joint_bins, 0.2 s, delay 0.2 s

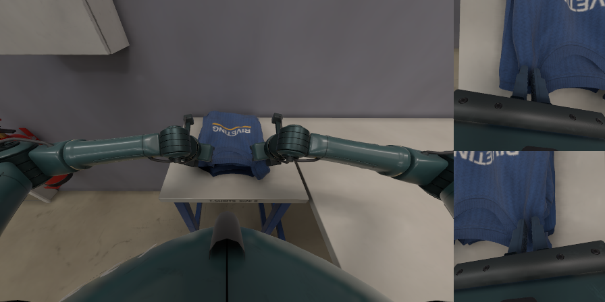R joints 69 44 -81 123 -139 78 68, 475 -116 895, 58 13 -81, 21 -98 -1, 10. L joints 72 39 -85 121 -139 79 72, 473 85 892, 57 -13 -81, -22 -98 1, 8. Torso joints 358. Base. Head 0 46. Camera 110 0 1287, 70 0 -72, 0 -100 0

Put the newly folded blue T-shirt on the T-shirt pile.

128 128 128 127 130 128 127 83 127 130 128 129 127 126 128 75 128 128 128 128 128 128
